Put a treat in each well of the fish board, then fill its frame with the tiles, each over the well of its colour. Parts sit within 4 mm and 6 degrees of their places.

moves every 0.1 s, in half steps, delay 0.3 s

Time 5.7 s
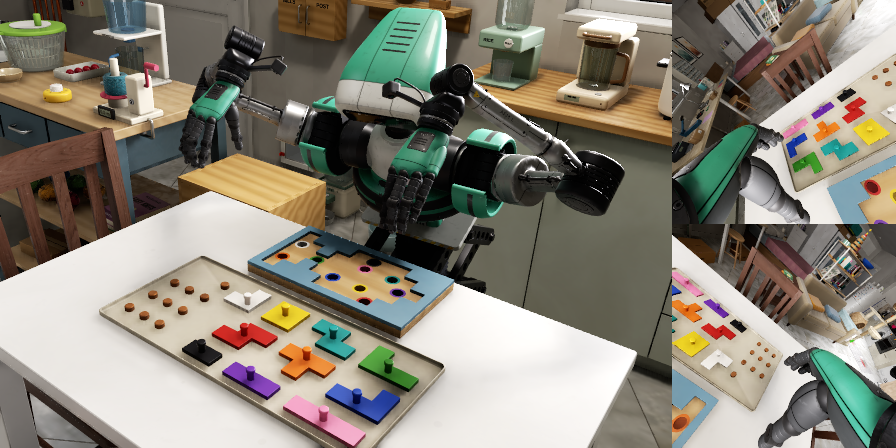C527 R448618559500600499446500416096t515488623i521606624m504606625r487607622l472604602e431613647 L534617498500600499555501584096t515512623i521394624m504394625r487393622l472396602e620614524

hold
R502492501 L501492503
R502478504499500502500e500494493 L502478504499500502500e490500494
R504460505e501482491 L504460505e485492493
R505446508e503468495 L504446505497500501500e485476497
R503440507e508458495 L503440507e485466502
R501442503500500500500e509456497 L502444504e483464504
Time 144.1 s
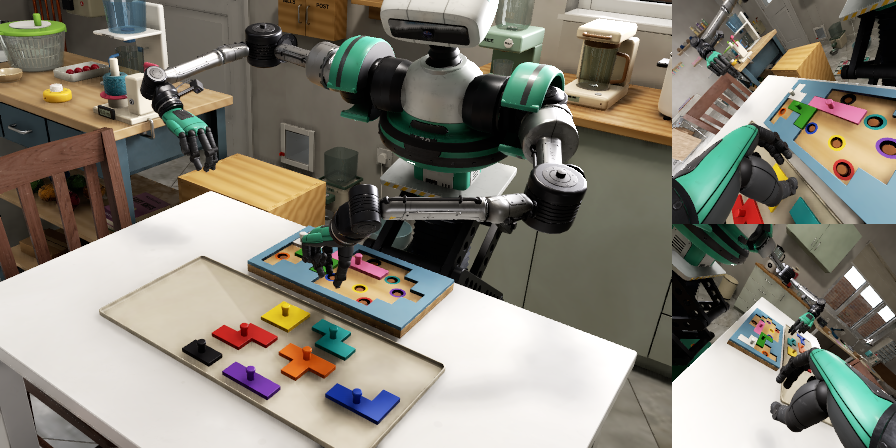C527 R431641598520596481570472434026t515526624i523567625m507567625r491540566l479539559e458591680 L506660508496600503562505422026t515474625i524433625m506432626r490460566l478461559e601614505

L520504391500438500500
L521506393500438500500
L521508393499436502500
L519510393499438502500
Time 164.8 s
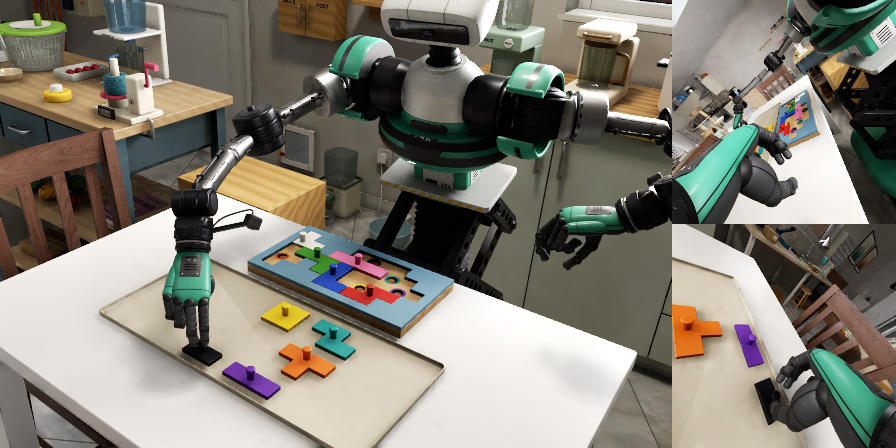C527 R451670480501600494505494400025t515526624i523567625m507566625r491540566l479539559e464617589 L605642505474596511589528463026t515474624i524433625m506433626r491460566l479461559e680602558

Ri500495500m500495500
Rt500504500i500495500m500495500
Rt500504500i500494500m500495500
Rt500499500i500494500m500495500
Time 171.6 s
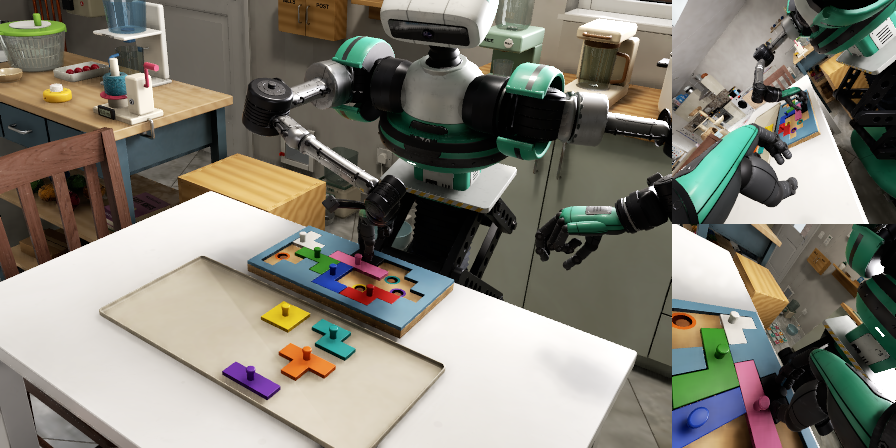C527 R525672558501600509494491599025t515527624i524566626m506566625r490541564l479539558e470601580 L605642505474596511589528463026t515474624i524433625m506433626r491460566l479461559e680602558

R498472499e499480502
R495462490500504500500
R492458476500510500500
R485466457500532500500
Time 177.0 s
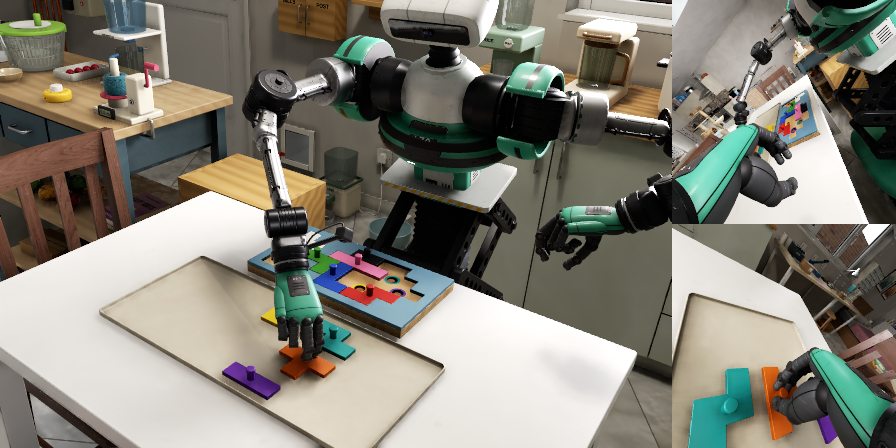C527 R497674476502600494526494404007t515534625i524554625m507557626r490540563l479539557e471597579 L605642505474596511589528463026t515474624i524433625m506433626r491460566l479461559e680602558

R494434527500496500500
R488432556500478500500
R481446585502456501500
R476460604502440501500
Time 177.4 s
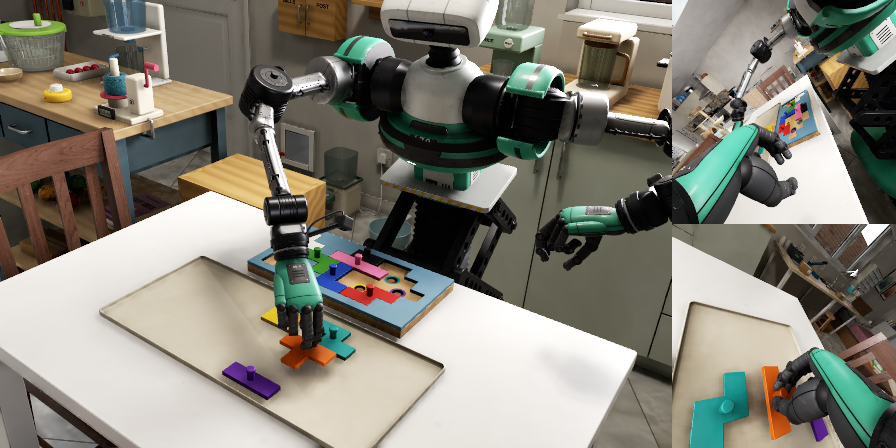C527 R496667478502600494527493404007t515534625i524554625m507557626r490540563l479539557e469595581 L605642504474596511589528463026t515474624i524433625m506433626r491460566l479461559e680602558

R475472610500432500500
R475480613501430498500e451530576
R477486614501430498500e464522567
R477492614502430501500e472518563
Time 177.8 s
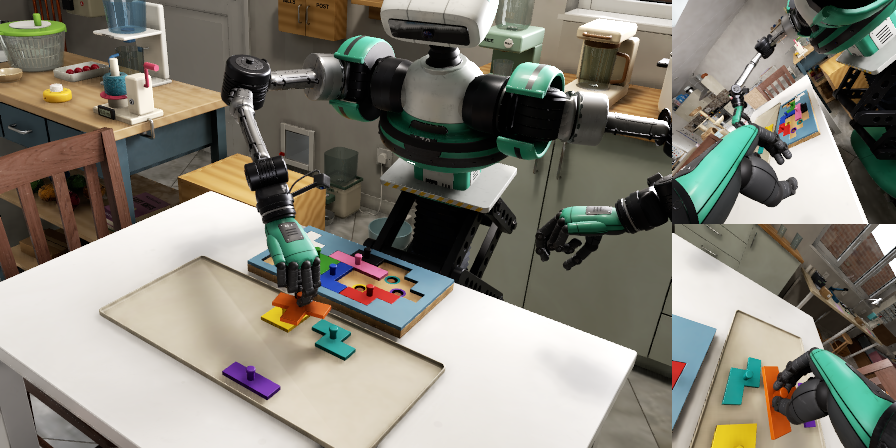C527 R493657495502600494555494417007t515534625i524554625m507557626r490540563l479539557e457593594 L605642505474596511589529463026t515474624i524433625m506433626r491460566l479461559e680602558

R477498614502430501500e478518553
R474504614503430499500e482516550
R475506613501430498500e485510550
R475508613501430498500
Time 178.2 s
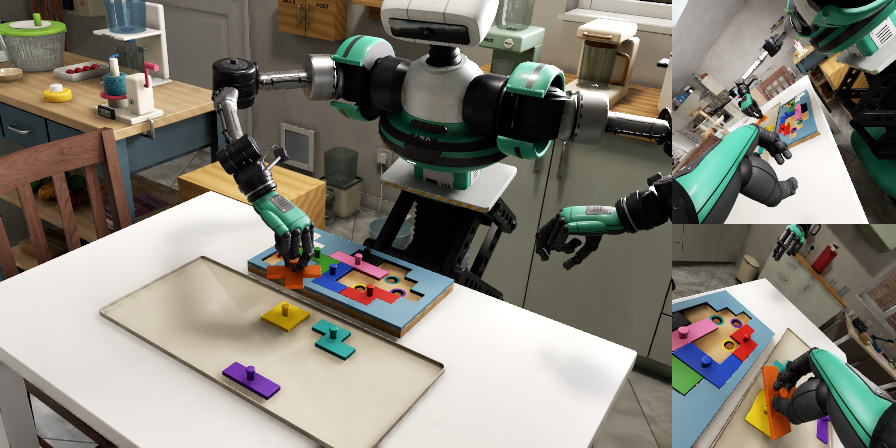C527 R488654518503600495588495452007t515534625i524554625m507557626r490540563l479539557e449597610 L605642505474596511589529463026t515474624i524433625m506433626r491460566l479461559e680602558

R477514614501430498500
R476522611501436498500
R477532602500446500500
R485540576502468501500
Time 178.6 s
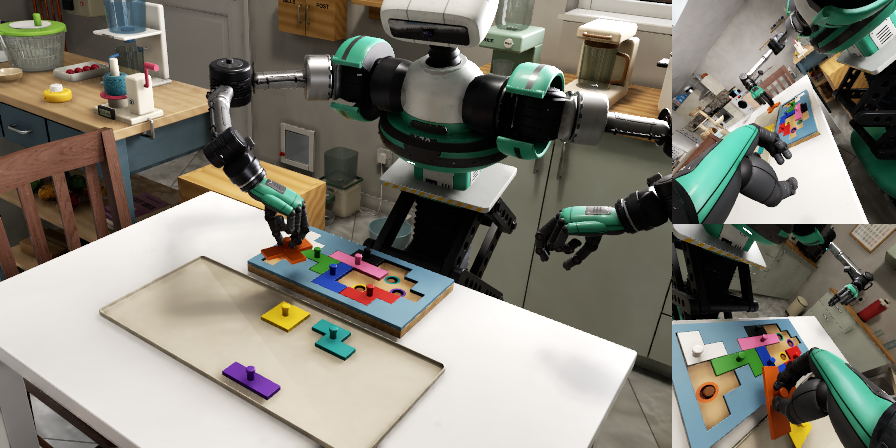C527 R483655541505600496600495499007t515534625i524554625m507557626r490540563l479539557e445600620 L605642505474596511589528463026t515474624i524433625m506433626r491460566l479461559e680602558

R492542545503486499500e498506522
R497534519
R498520506
R499510502
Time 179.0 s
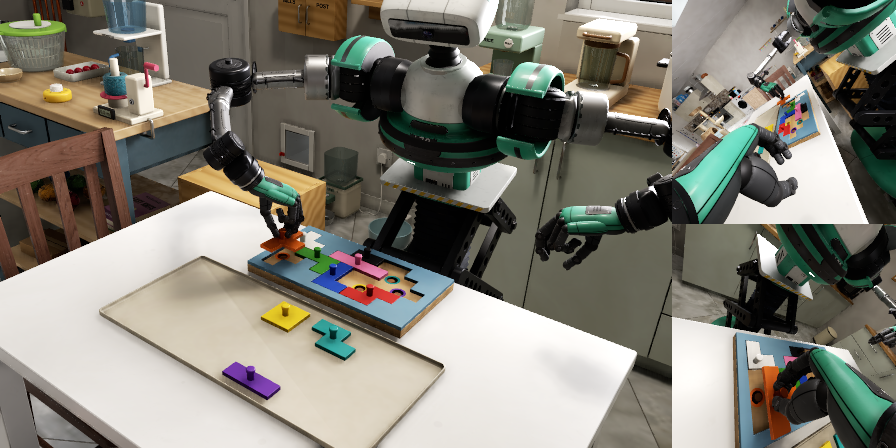C527 R479662559506600497596495529007t515534625i524554625m507557626r490540563l479539557e444602630 L605642505474596511589528463026t515474624i524433625m506433626r491460566l479461559e680602558

hold
hold
hold
hold
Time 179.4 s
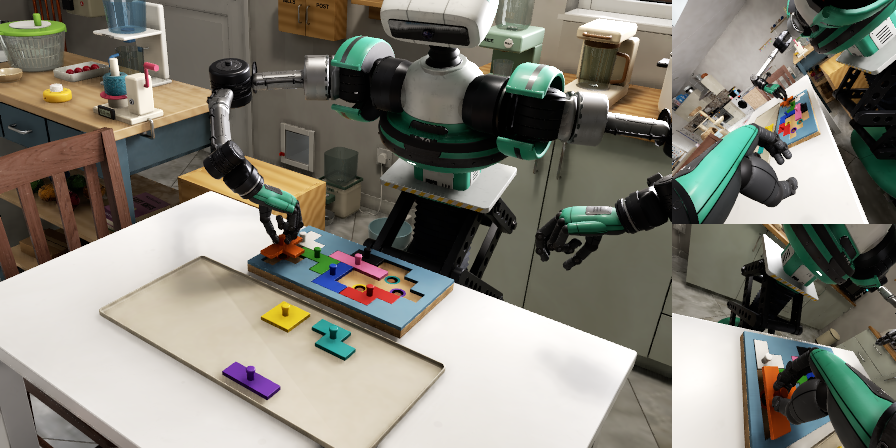C527 R478666560506600498595495530007t515534625i524554625m507557626r490540563l479539557e444603631 L605642505474596511589528463026t515474624i524433625m506433626r491460566l479461559e680602558

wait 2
R502502501498500499500
R501506503495500497500
R500510504495498497500
R501514503
R502514501
R500514500
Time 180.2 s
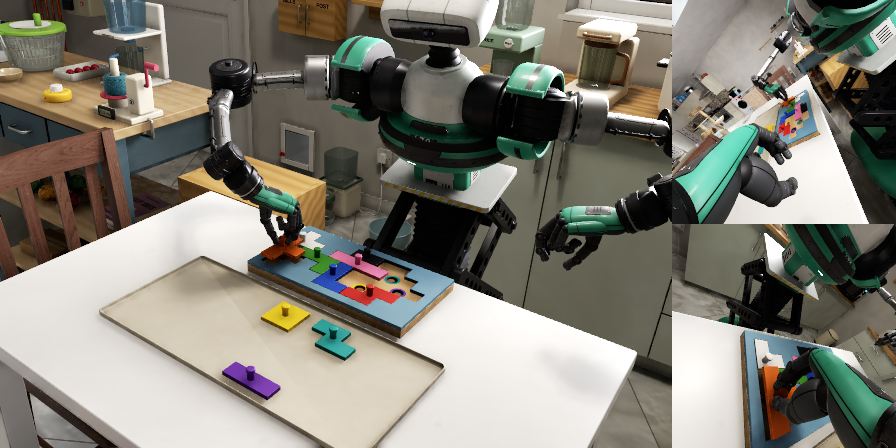C527 R479667560508600496595494530007t515534625i524554625m507557626r490540563l479539557e444603632 L605642505474596511589528463026t515474624i524433625m506433626r491460566l479461559e680602558

R500512500
R500510500t500503499
R500506500498502499500t500501500m500499500
R500504500500504500500t500499500i500501500m500501500
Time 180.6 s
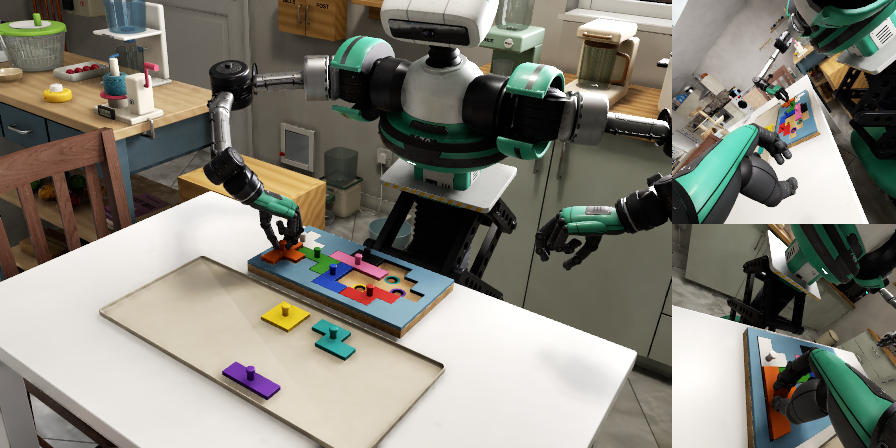C527 R479670561508600496595494531007t515534625i524554625m507557626r490540563l479539557e444605632 L605642505474596511589528463026t515474624i524433625m506433626r491460566l479461559e680602558

R500502500500504500500t500499500i500502500m500501500
Rt500498500i500503500m500502500
Rt500497500i500503500m500503500
Rt500495499i500507500m500507499r500500501
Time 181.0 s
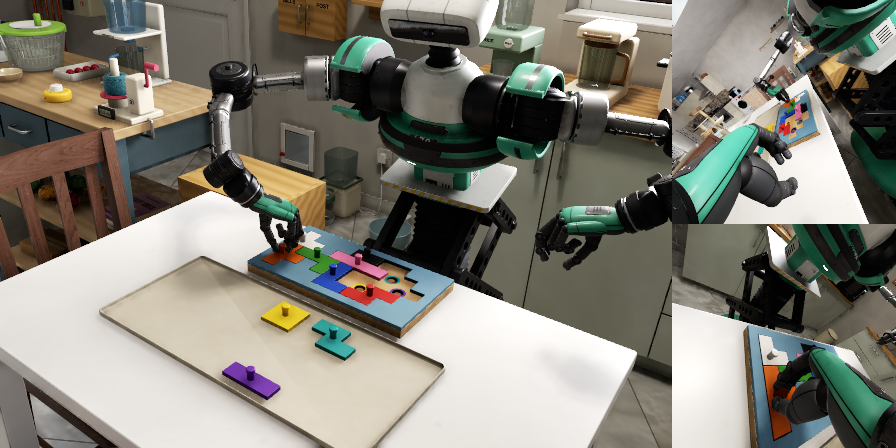C527 R479671561508600496596494529009t515533625i524555625m507558626r490540563l479539557e444605632 L605642505474596511589528463026t515474624i524433625m506433626r491460566l479461559e680602558

Rt500493499i500509500m500509499r500500502l500500502
Rt500496500i500508501
Rm500503500r500500502
Rl501500501
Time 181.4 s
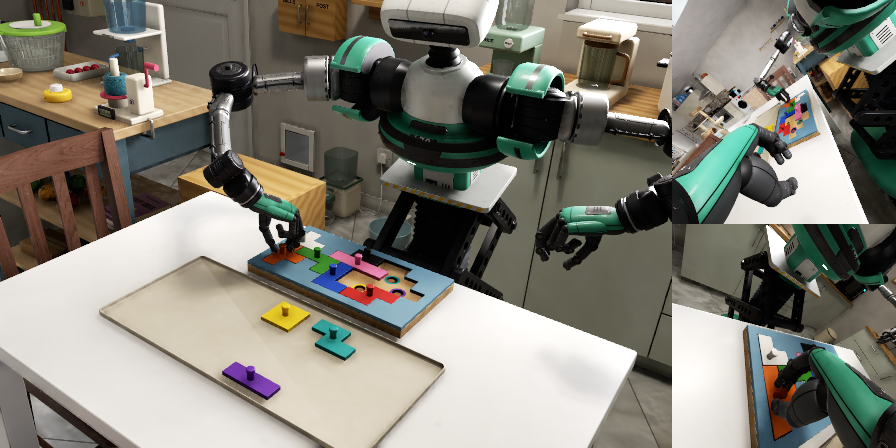C527 R479671560508600495596494529018t515529624i524561625m507563626r490540563l479539557e444605632 L605642505474596511589528463026t515474624i524433625m506433626r491460566l479461559e680602558

R500498500r500500501
R500486500
R500472500
R500462488500502500500
R498460473500508500500
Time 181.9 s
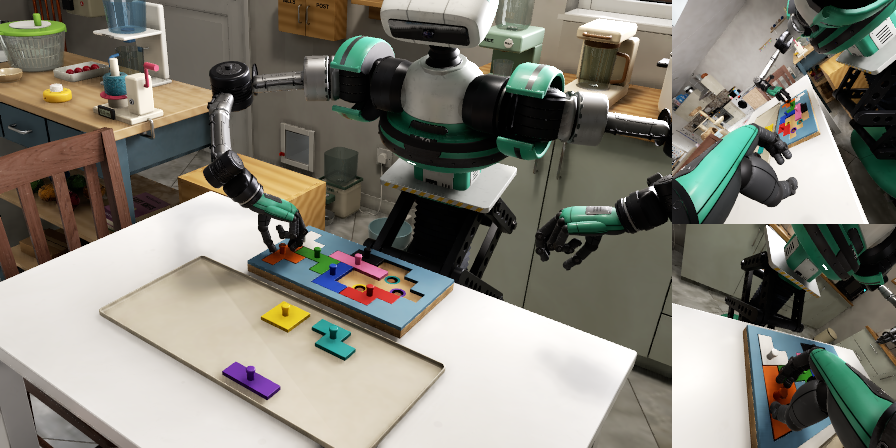C527 R479671560508600496596493529027t515526625i524567626m507568625r490540566l479539559e444605632 L605642505474596511589528463026t515474624i524433625m506433626r491460566l479461559e680602558

R497466441502526501500e502486471
R496474414502548501500e504488464
R496482395502564501500e505492458
R496488391502572501500e506496461
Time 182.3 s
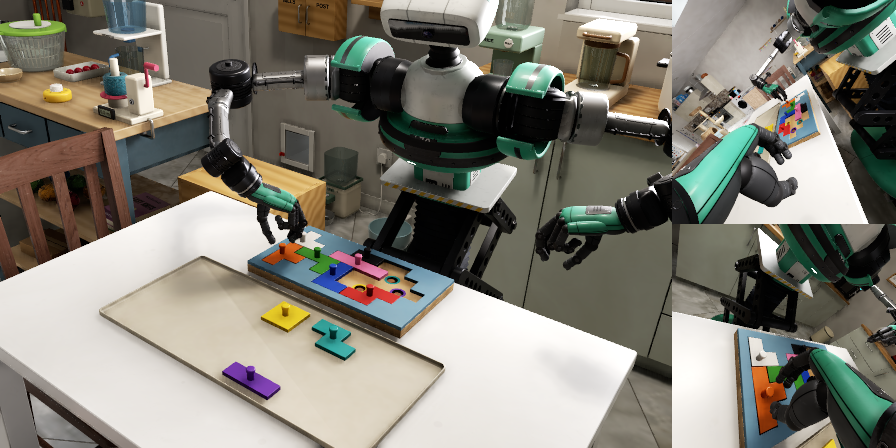C527 R479663557508600495597494525027t515526625i524567626m507568625r490540566l479539559e444604631 L605642505474596511589528463026t515474624i524433625m506433626r491460566l479461559e680602558

R495492390502574501500e508496462
R495494390500574500500e509494460
R496496388500574500500e512490455
R496498388500574500500e515486450
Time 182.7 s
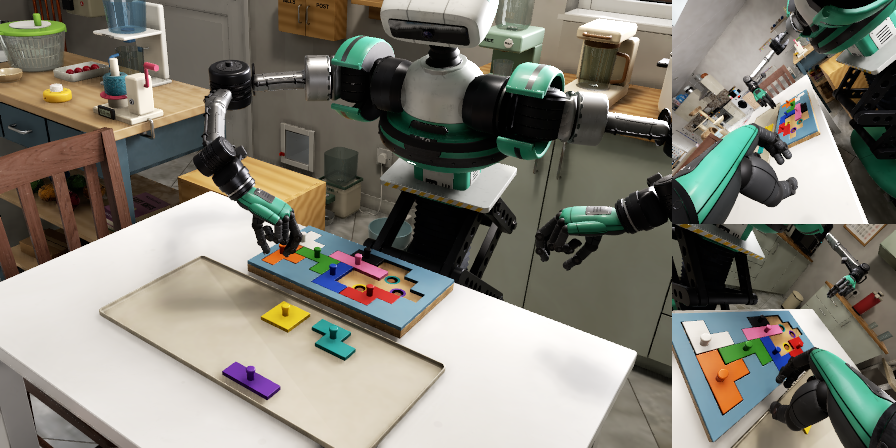C527 R478660536505600495598494480027t515526625i524567626m507568625r490540566l479539559e445602623 L605642505474596511589528463026t515474624i524433625m506433626r491460566l479461559e680602558

R494498387498574499500e519480448
R495502390498576499500
R495504390500576500500
R496506388500574500500
